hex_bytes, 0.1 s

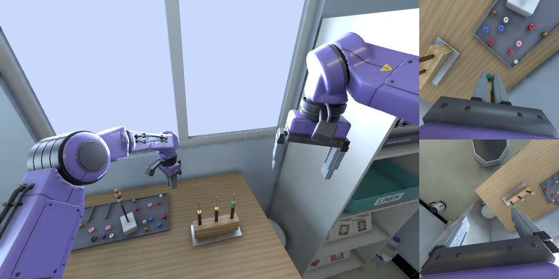R 202 250 301, 0 100 0, -97 0 25, 94. L -159 542 538, 0 100 1, -69 0 72, 14. Base. Camera 699, 0 51 86, 100 0 0

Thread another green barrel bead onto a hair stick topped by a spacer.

800800800800800800000794724771800800800FFE800800800
